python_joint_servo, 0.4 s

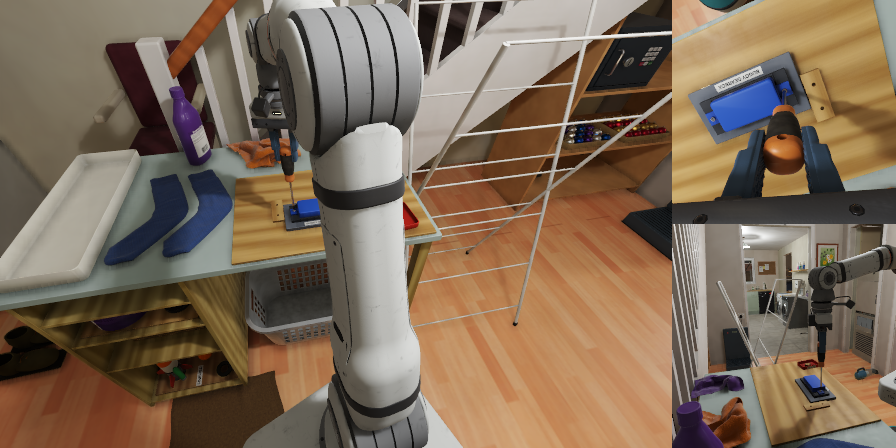R joints 13 15 89 0 77 25, 551 -115 203, -1 0 -100, 61 79 -1, 27. Torso joints 323. Camera -7 106 567, 60 -38 -70, -53 -85 0
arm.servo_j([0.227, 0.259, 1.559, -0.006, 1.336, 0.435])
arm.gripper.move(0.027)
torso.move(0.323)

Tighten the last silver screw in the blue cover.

arm.servo_j([0.222, 0.260, 1.558, -0.013, 1.336, -0.430])
arm.gripper.move(0.018)
